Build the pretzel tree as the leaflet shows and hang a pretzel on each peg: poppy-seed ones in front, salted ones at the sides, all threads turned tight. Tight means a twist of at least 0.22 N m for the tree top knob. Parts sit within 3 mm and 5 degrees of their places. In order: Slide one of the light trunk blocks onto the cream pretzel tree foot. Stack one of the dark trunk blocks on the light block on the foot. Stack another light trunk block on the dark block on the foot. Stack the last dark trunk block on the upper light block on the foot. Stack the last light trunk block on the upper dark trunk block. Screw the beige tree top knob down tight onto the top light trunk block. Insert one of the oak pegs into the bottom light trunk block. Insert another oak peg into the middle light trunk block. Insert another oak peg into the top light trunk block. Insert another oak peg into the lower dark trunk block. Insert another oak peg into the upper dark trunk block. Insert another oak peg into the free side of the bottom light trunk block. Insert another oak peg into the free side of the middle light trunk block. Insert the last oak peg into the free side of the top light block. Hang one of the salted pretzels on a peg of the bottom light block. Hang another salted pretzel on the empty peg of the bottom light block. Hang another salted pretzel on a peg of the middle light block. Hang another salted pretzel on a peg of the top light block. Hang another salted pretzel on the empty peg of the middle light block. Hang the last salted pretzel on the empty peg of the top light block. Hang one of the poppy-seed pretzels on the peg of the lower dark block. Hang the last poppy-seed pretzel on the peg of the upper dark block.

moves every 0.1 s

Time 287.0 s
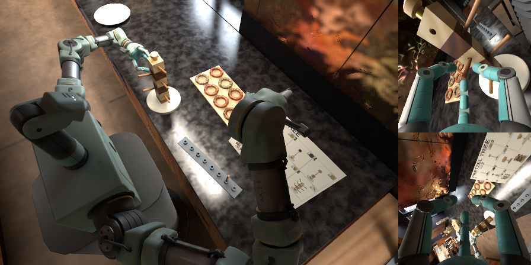C561 R548617338537564568426564479033t500475646i521512647m479513647e533614237 L440700459575520437434532432035t500525645i522487646m478487646e363664438

Lm500501501
hold
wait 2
L497497501
L495495505
L493491509
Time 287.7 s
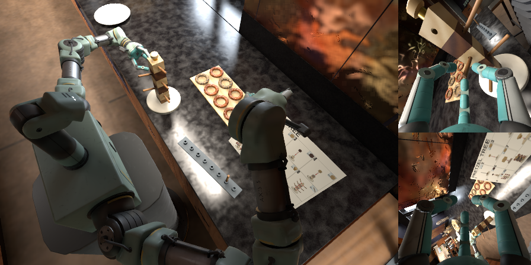C561 R548617338537564568426564479033t500475646i521512647m479513647e533614237 L439699460575520437434532432034t500525646i522487646m478487647e363664438

L492487510502500499500
L492479508505502499500
L494471503507503498500
L499460494510505498500
L503452485513506497500
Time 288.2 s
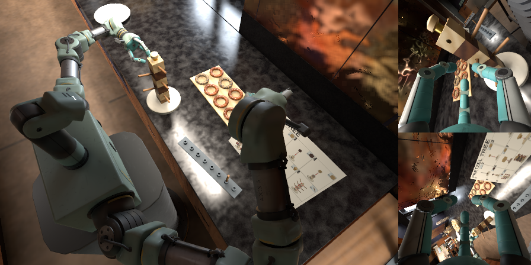C561 R548617338537564568426564479033t500475646i521512647m479513647e533615237 L437688462572525436432540439034t500525646i522487646m478487647e363661438

L508443476517509496500
L511438470519510496500
L514439465519511496500
L517444462518511495500
L521455458517512495500
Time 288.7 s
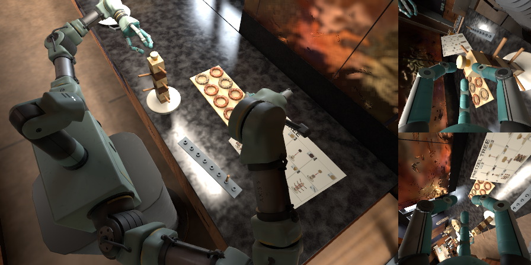C561 R548617338537564568426564479033t500475646i521512647m479513647e533615237 L443662448564540434427559465034t500525646i522487646m478487647e358654436

L525465453516512495500
L529478448515512496500
L533489443514511496500
L536498440513511496500
L538503438512511496500e526497508
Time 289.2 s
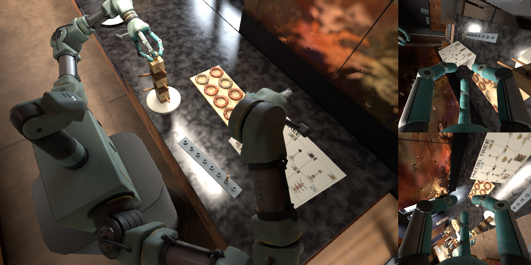C561 R548617338537564568426564479033t500475646i521512647m479513647e533614237 L458656424554552434427568493034t500525646i522487646m478487647e364652438

L539506437511511496500e531494509
L539507437511511496500e539495510
L539507437511511497500
L539508437511512497500
L539507437511512497500
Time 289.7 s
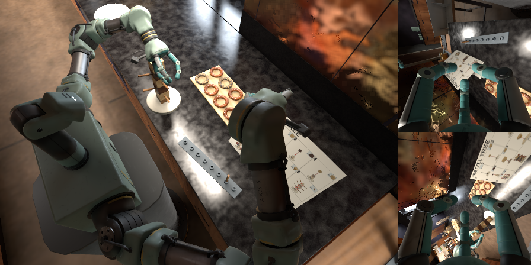C561 R548617338537564568426564479033t500475646i521512647m479513647e532615237 L476660396545561435431570519034t500525646i522487646m478487647e382650443

L539507437510512496500
L538507437510512496500
L538507437510513497500
L538507437510513497500
L538508438509513497500
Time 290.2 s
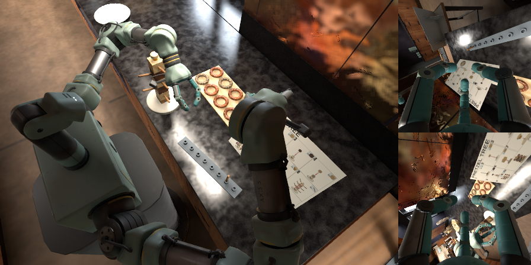C561 R548617338537564568426564479033t500475646i521512647m479513647e532614237 L494664367535570437441568544034t500525646i522487646m478487647e414646441

L538511441509514496500e572487474
L537516445510516496500
L535523450511518496500
L533530456511520496500
L532537463511522496500
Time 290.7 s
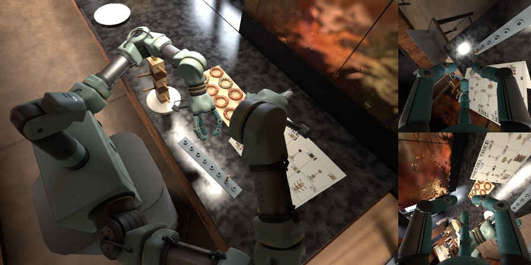C561 R548617337537564568426564480033t500475646i521512647m479513647e532614237 L511675344521578442461562568034t500525646i522487646m478487647e446642427

L530543468511524496500
L529548472511526497500
L528550474511527497500
L528550475510527497500
L527549475509527497500
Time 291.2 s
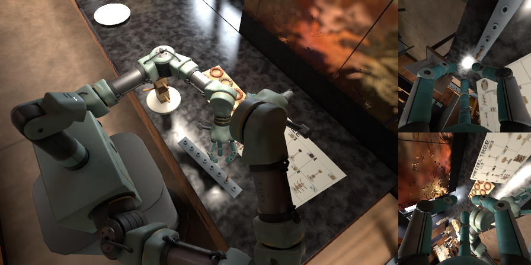C561 R548617337537564568426564480033t500475646i521512647m479513647e532614237 L525698332502587451496549587034t500525646i522487646m478487647e468647408

L524544478507525498500
L521537481505521499500
L516529486504517499500
L511521489503513499500
L505512494
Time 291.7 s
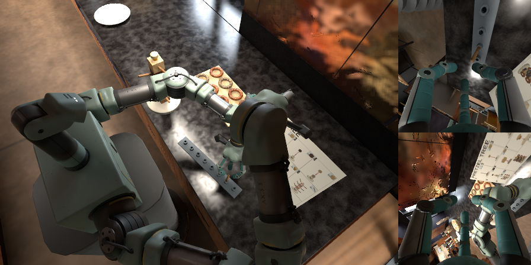C561 R548617337537564568426564479033t500475646i521512647m479513647e532614237 L534713324488590458523543587034t500525646i522487646m478487647e480653387

hold
hold
hold
hold
L499498500
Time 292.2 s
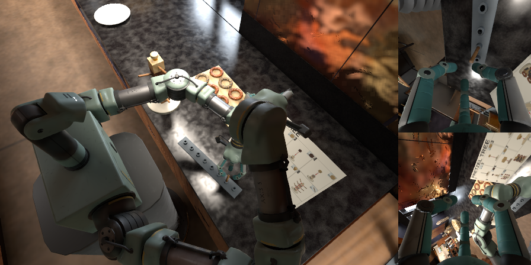C561 R548617337537564568426564479033t500475646i521512647m479513647e532614237 L534714324489590459524543587034t500525646i522487646m478487647e481653385

hold
hold
hold
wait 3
L497499502
L497500502
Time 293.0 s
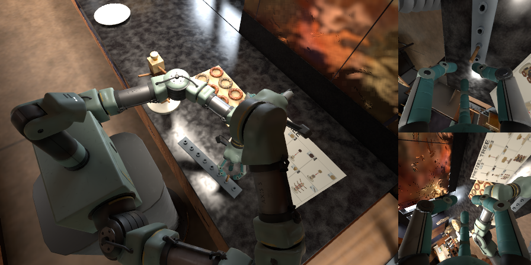C561 R548617337537564568426564479033t500475646i521512647m479513647e532614237 L534714324489590459524543587034t500525646i522487646m478487647e481653385

L497500502
L497499501500501500500
hold
hold
hold
L498505500
